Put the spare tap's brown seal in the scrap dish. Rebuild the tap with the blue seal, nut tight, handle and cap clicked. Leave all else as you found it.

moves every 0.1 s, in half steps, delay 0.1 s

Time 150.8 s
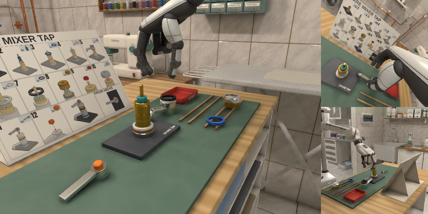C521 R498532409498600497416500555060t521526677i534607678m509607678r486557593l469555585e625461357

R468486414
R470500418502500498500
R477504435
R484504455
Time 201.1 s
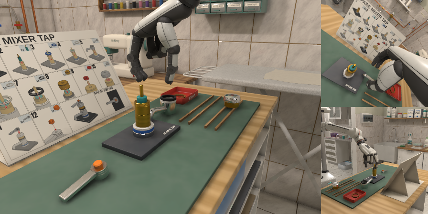C521 R497536406500600499414500551063t521524677i533609678m509609678r486558594l470555585e624461357

R536540584502496500500
R532540576500496500500
R523536551
R515530527
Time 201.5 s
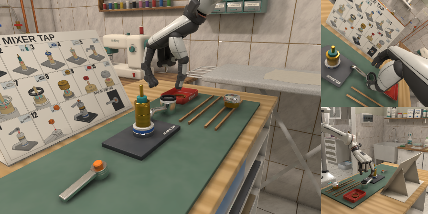C521 R504545424501600499412501547063t521524677i533609678m509609678r486558594l470555585e623462362

R507516510
hold
hold
hold
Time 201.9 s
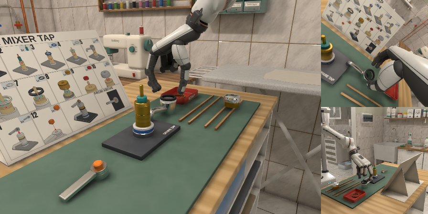C521 R506550428500600499412501547063t521524677i533609678m509609678r486558594l470555585e622462364

R502498498
hold
R502498498
hold
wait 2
